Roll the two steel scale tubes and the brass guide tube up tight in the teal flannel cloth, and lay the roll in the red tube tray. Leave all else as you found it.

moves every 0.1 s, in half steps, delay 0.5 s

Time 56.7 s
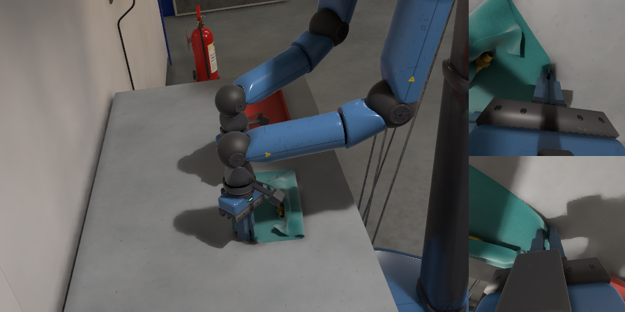C535 R482712526500600500425500567014e544634572 L484712475500600500433500425004e563639484

hold
R502506501501500498495
hold
hold
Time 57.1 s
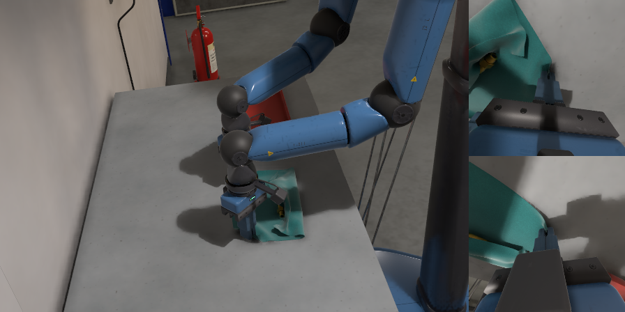C535 R482712525499600500425500567004e545634572 L485712476500600500433500425002e564640484

R508492501500490500500 L506492500500510500500
R514478503500478500500 L513478500500520500500
R516464501500472500500 L518464502501528498500
R523460501500468500500 L522458503501532498500
R525462500500466500500 L525462502500534500500
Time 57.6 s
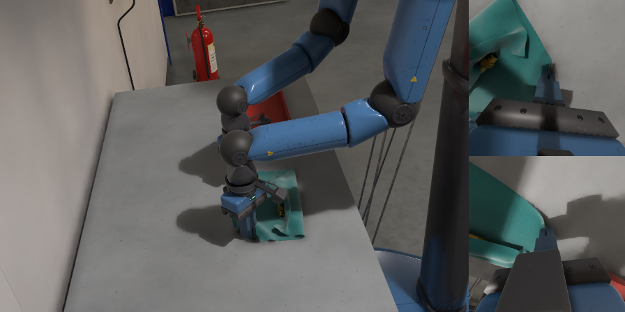C535 R482712525500600500425500567002e544634572 L485712476500600500433500425002e564640484

R527466503500464500500 L527466501500536500500
R528472503500464500500 L529472501500534500500
R531478502501466498500 L531476502500534500500
R534482501501466498500 L534482501500534500500
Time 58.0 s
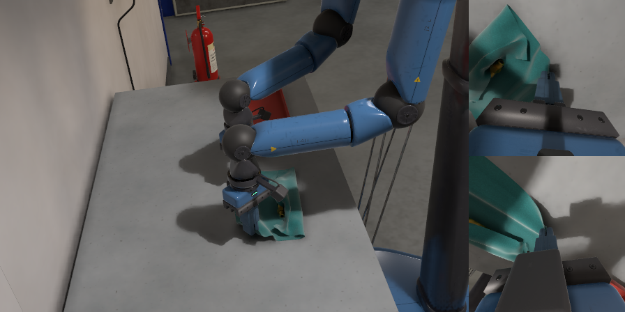C535 R485706525500600500415500553002e549636574 L488706476500600500422500438002e568640484

R535486503500466500500 L535486501500534500500
R535492503500466500500 L537492502498536499500
R535496503500464500500 L535496501498536499500
R535500503500464500500 L534500501500534500500
